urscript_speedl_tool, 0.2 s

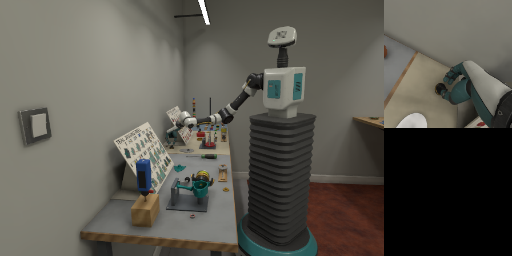R -163 453 1594, -3 100 1, -94 -3 33, 21, tips 15 28 124, 23 65 126, 6 65 125, -10 40 66, -21 39 60. Base. Camera 1300, 0 21 98, 100 2 0

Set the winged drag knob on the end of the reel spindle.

speedl(in_tool([0.004, 0.001, 0.056, 0.00, 0.00, 0.00]), a=5)
rq_move(198)
set_thumb([0.000, 0.000, 0.000])
set_index([0.000, 0.000, 0.000])
set_middle([0.000, 0.000, 0.000])
set_ring([0.000, 0.000, 0.000])
set_little([0.000, 0.000, 0.000])
set_base([0.000, 0.000, 0.00])
